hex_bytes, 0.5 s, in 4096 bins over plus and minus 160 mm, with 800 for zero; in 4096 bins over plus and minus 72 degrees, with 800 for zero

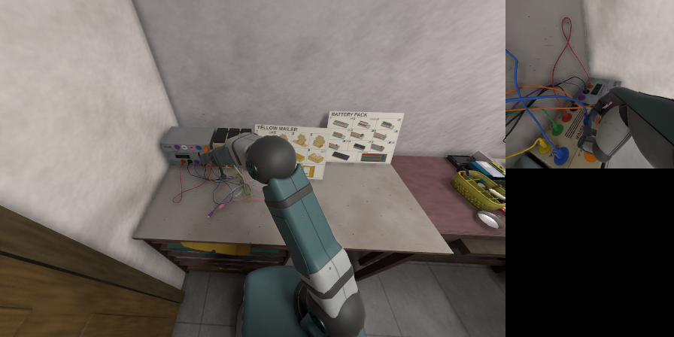R -200 613 628, 18 69 70, -98 10 15, 5, tips 17 32 107, 19 59 108, 6 45 63. Base. Camera 757, 0 74 68, 100 0 0

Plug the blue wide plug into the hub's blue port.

633C708FC7CF8077A1FFF800800800800800800800800800800800800
